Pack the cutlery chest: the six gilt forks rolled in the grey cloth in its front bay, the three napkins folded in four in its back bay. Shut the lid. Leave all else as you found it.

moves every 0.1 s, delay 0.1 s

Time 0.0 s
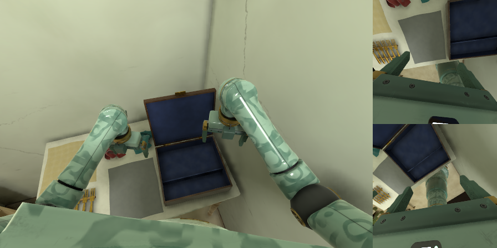C554 R532633326500600500599500487110e569603268 L448660327500600499599500487110e423611260 E507554

hold
E509499
E532498
E565495
E598493
E623491
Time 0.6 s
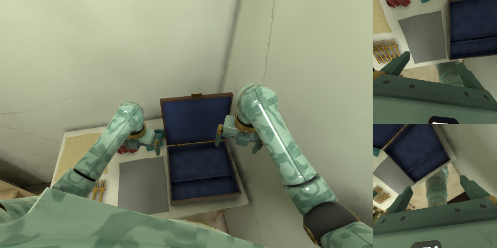C554 R547633319500600500596500471110e575603256 L465660334500600499596500471110e429612272 E517553

E634491
E632491
E615492
E584494
E549496
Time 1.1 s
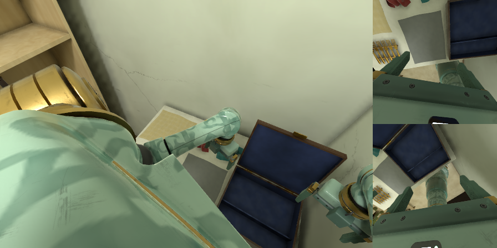C551 R593634271500600500557500418110e576604205 L538661334499600499557500418110e471612308 E555551

hold
hold
hold
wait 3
E497501
E479503
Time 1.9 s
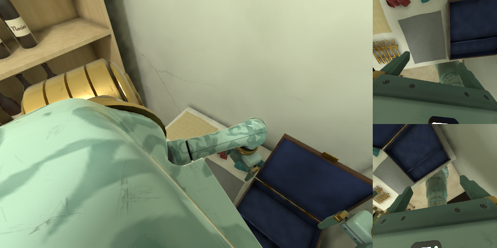C550 R598634259500600500547500412110e572604196 L550661329499600499547500412110e481613311 E562550

E450507
E416511
E386515
E365517
E357518
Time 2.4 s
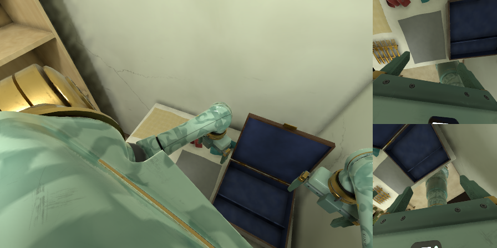C553 R585633287500600500571500429110e579603218 L518661339500600499571500430110e458612301 E545552

E362518
E380515
E410512
E446507
hold
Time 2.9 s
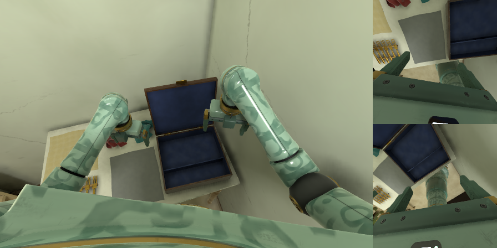C558 R529632327500600500600500491110e568601271 L445659325500600499600500491110e422610258 E505557

hold
hold
hold
hold
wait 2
B499504504
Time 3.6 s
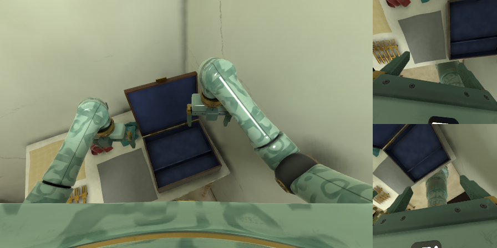C558 R520631330500600500600500500110e564601277 L436659320500600499600500500110e420610251 E500558

B498510510
B497516517
B495523523
L497500499 B493529529
R498499499 B492534535
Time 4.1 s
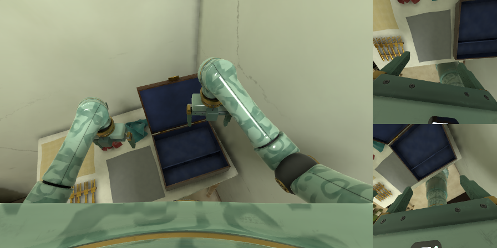C558 R520632330500600500600500500110e566601277 L436659320500600499600500500110e421610252 E500558

B492537539
B491539541
L500500500 B490541543
B490542543
B490542544
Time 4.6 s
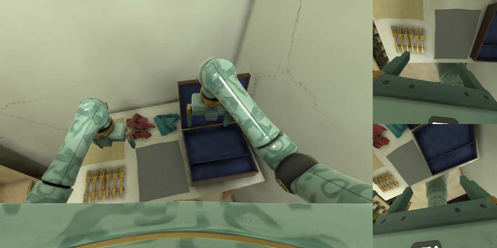C558 R520631330500600500600500500110e567601276 L436659320500600499600500500110e422610252 E500558

B491540541
B491537538
B492533534
B494528529
B495522523
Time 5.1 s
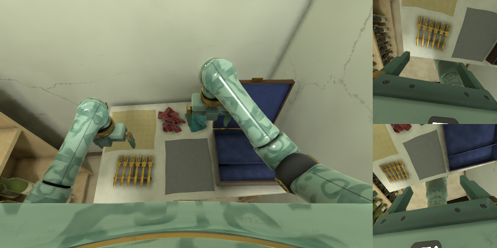C558 R520631330500600500600500500110e567601277 L437659320500600499600500500110e422610252 E500558

B497516516
B498509510
hold
hold
hold
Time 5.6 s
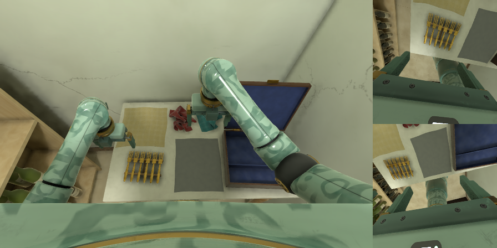C558 R520631330500600500600500500110e564601277 L437659320500600499600500500110e420610251 E500558

hold
hold
hold
R500502500e505499504 L500502500
R501506500e514499509 L501506500e498506500
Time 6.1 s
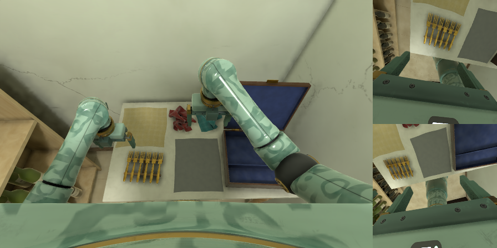C558 R520631330500600500600500500110e564601277 L436659320500600499600500500110e420610251 E500558

R501512500e518502512 L501512499e498512500
R501517500e518506513 L500517499e498517500
R500522499e516509511 L500522500e497520501
R499525499e514511509 L500525500e497520501
R500525500e511512508 L500525500e498520500
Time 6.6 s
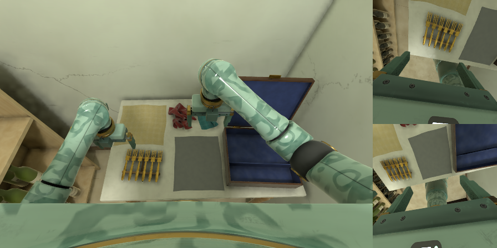C558 R520632329500600500600500500110e572595283 L436660320500600499600500500110e419608251 E500558

R501522500e509512507 L500522499e498520500
R500520499e508513507 L500520500e498520500
R500519500e507513507 L500520500e498520501
R500519500e506514506 L500519500e498520501
R500519500e505514506 L500519500e498520500
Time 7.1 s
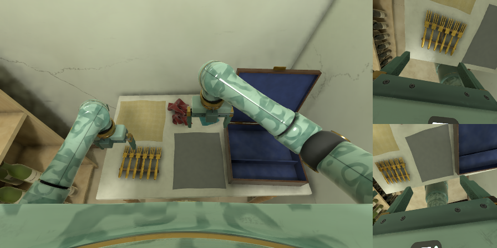C558 R520633330500600500600500500110e577591286 L436661320500600499600500500110e418608251 E500558

R500521499e505514506 L500521499e498521500
R500521500e505514506 L500521499e498520500
R500520499e505514505 L500519499e498520501
R500519500e505514506 L500519500e498520501
R500521500e505514506 L500521500e498521501
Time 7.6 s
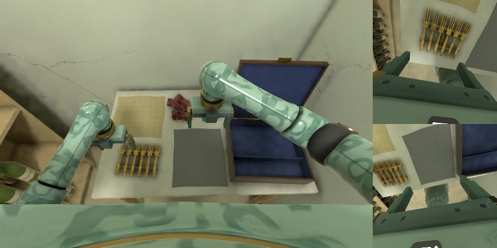C558 R520633329500600500600500500110e580587289 L436660319500600499600500500110e416608250 E500558

R500521500e504514506 L500522500e498521501
R500520499e505514506 L500521500e497520501
R501520499e505513506 L500520499e497520501
R500520500e505512507 L500519499e496519501
R500519500e505511508 L500519499e495519502
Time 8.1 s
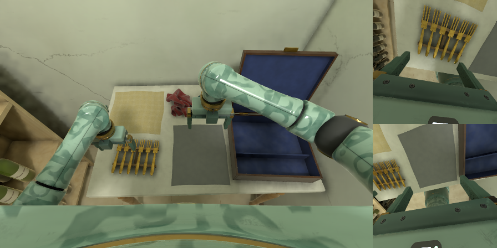C558 R520633328500600500600500500110e582583291 L436660318500600499600500500110e415607250 E500558

R500515500e505509509 L500515500e495519502
R500510500e505504509 L500510500e495514502
Re504497507 L500504500e495505502
Le497500502
hold
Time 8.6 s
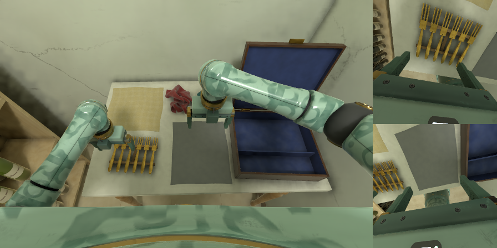C558 R520631327500600501600500500110e585578295 L436658317500600499600500500110e412607250 E500558

hold
hold
R516506500500500500460 L510506500500500500460
R532511501500500500460 L519511501500501500460
R540514502500500500460 L523512501500501500460
R539513502500500500470 L523511501501501500460
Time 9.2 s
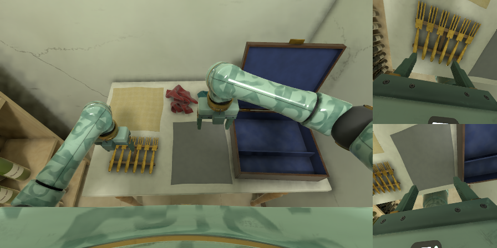C558 R527633328500600500600500500070e591579292 L441661318500600499600500499070e415608251 E500558

R537513502 L522511501501501500500
R536513501 L522512501
R537513502500501500500 L522512501500501500500
R538513502 L523511501500502500500
R538513502 L523511502
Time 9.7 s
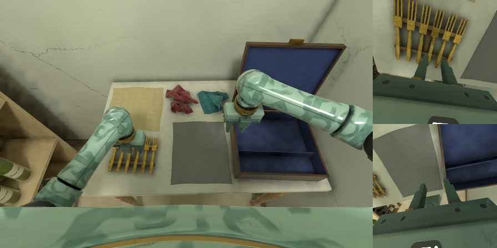C558 R547641329500600500600500499040e604579284 L452667318500600499600500498030e422610253 E500558

R537513501 L522512501501501500500
R537512502 L522512501501501500500
R535512502 L520511501
R521507501 L513506501
R507502500 L504502500500501500500
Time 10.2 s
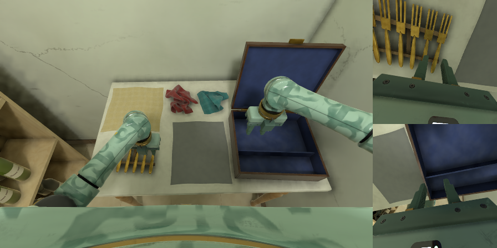C558 R567648330500600500600500499040e613578276 L464674319500600500600500496030e430610257 E500558

hold
hold
hold
hold
hold
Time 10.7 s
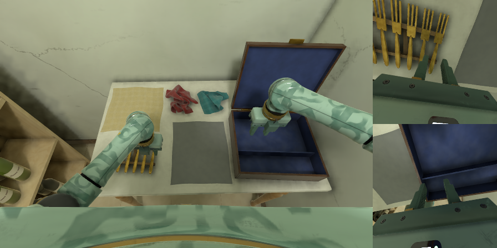C558 R569648330500600500600500499040e614578275 L465674319500600500600500495030e431610257 E500558

hold
hold
Re500503500 Le499504499
hold
Re502504501 Le500507499
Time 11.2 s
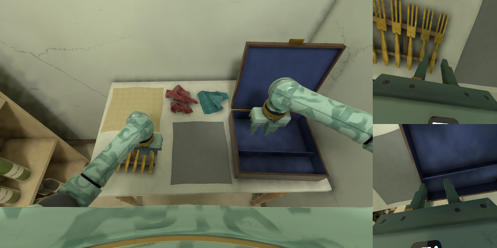C558 R569648330500600500600500499040e614578275 L465674319500600500600500495030e431610257 E500558

Re502504502 Le500508499
Re502505502 Le500509499
Re502505502 Le500509499
Re502505502 L500499499e500510499
Re503506502 Le500511499
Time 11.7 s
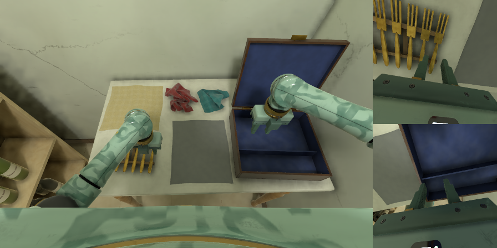C558 R569644329500600500600500499040e615576275 L465670319500600500600500495030e431611256 E500558

Re503506502 Le500511500
R500499500e503507502 Le501512500
Re503507503 Le501513500
Re503507503 Le502514500
Re503507503 Le502514500
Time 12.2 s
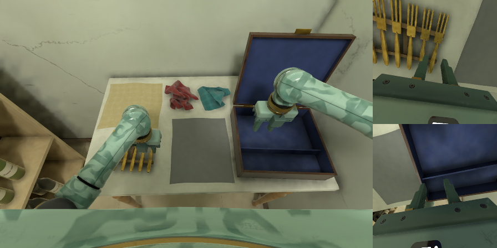C558 R569638328500600500600500499040e617574275 L465664318500600500600500495030e431611255 E500558

Re503508503 Le503515500
Re504508503 Le503516501
Re504508504 Le504516501
Re503508504 Le505516501
Re503508504 Le505516501
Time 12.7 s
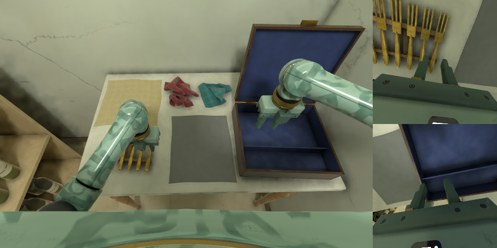C558 R569630327500600500600500499040e619570274 L465656316500600500600500495030e432612253 E500558

Re503508504 Le506516501
Re503508504 Le507516501
Re503508504 Le508517501
Re503508504 Le510517501
Re503508504 L500500500500499500500e511516501
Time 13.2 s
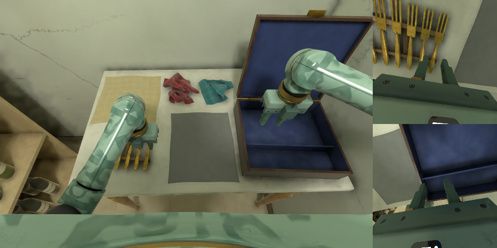C558 R569622325500600500600500499040e621566274 L465648314500600500600500495030e436612252 E500558

Re502507504 Le513515500
Re502507504 Le512515501
Re502507504 L501499501501501500500e488511511
Re502506504 L500500500500500500500e461505522
Re502505504 Le459501524
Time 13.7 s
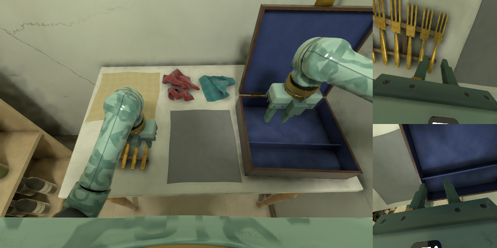C558 R569614323500600500600500499040e622562274 L465640313500600501600500495030e438612252 E500558

R500500500e502506504 L498501498499500500500e469501520
Re501506504 Le477501517
Re501505503 Le482500515
Re501504503 L500500499e485500513
Re501504503 Le488501511
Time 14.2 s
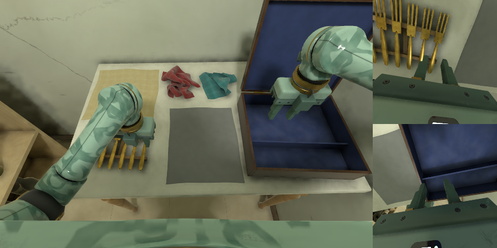C558 R569607321500600500600500499040e623559274 L465634310500600501600500495030e422607260 E500558

Le490501510
Le491500509
L500501500
Re500502502 Le495500505
L500500499
